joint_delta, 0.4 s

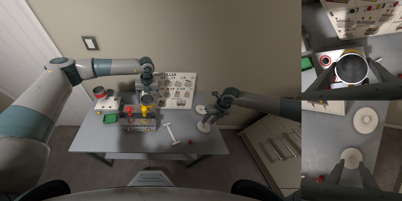R joints 71 69 -92 117 -106 75 -129, 481 -398 79, 0 1 -100, -2 -100 -1, 48. L joints 87 19 -93 98 -92 86 -102, 577 20 184, -3 0 -100, -2 -100 0, 102. Torso joints 781. Base. Head 0 49. Camera 134 -2 703, 66 0 -75, 0 -100 0

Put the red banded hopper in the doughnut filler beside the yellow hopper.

L532513520508534526493500 B500500500 E499500
